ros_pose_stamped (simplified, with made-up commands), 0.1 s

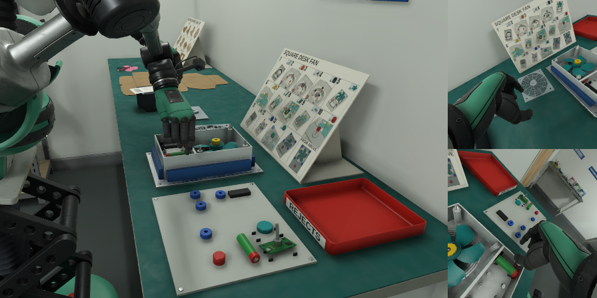R 435 -111 95, 0 1 -100, 21 -98 -1, 13, tips 15 27 124, 15 67 125, 6 44 74, -10 40 66, -22 39 59. L 466 244 169, -3 -29 -96, -99 10 0, 29, tips 15 -16 125, 15 -77 125, 6 -44 74, -10 -40 66, -21 -39 60. Base. Camera 288 -856 433, 29 86 -42, 95 -31 2
right_pose: {position: {x: 0.4351, y: -0.1108, z: 0.0947}, orientation: {x: -0.994, y: -0.105, z: 0.001, w: 0.005}}
right_gripper: {position: 0.0131}
right_thumb: {thumb_x: 0.0152, thumb_y: 0.0271, thumb_z: 0.1240}
right_index: {index_x: 0.0154, index_y: 0.0670, index_z: 0.1255}
right_middle: {middle_x: 0.0061, middle_y: 0.0435, middle_z: 0.0741}
right_ring: {ring_x: -0.0100, ring_y: 0.0400, ring_z: 0.0657}
right_little: {little_x: -0.0216, little_y: 0.0391, little_z: 0.0593}
left_pose: {position: {x: 0.4655, y: 0.2439, z: 0.1690}, orientation: {x: 0.663, y: -0.734, z: 0.098, w: 0.112}}
left_gripper: {position: 0.0293}
left_thumb: {thumb_x: 0.0154, thumb_y: -0.0160, thumb_z: 0.1245}
left_index: {index_x: 0.0147, index_y: -0.0770, index_z: 0.1252}
left_middle: {middle_x: 0.0060, middle_y: -0.0436, middle_z: 0.0744}
left_ring: {ring_x: -0.0098, ring_y: -0.0400, ring_z: 0.0660}
left_little: {little_x: -0.0214, little_y: -0.0389, little_z: 0.0596}
base: {forward: 0.0000, left: 0.0000, turn_left: 0.000}

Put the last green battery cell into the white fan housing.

right_pose: {position: {x: 0.4448, y: -0.1615, z: 0.0885}, orientation: {x: -0.973, y: -0.231, z: 0.001, w: 0.005}}
right_gripper: {position: 0.0133}
right_thumb: {thumb_x: 0.0153, thumb_y: 0.0269, thumb_z: 0.1240}
right_index: {index_x: 0.0152, index_y: 0.0664, index_z: 0.1254}
right_middle: {middle_x: 0.0059, middle_y: 0.0437, middle_z: 0.0735}
right_ring: {ring_x: -0.0100, ring_y: 0.0400, ring_z: 0.0658}
right_little: {little_x: -0.0214, little_y: 0.0391, little_z: 0.0594}
left_pose: {position: {x: 0.4652, y: 0.2436, z: 0.1691}, orientation: {x: 0.663, y: -0.734, z: 0.098, w: 0.111}}
left_gripper: {position: 0.0296}
left_thumb: {thumb_x: 0.0153, thumb_y: -0.0162, thumb_z: 0.1245}
left_index: {index_x: 0.0147, index_y: -0.0761, index_z: 0.1252}
left_middle: {middle_x: 0.0058, middle_y: -0.0439, middle_z: 0.0740}
left_ring: {ring_x: -0.0099, ring_y: -0.0399, ring_z: 0.0656}
left_little: {little_x: -0.0206, little_y: -0.0389, little_z: 0.0596}
base: {forward: 0.0000, left: -0.0002, turn_left: 0.000}
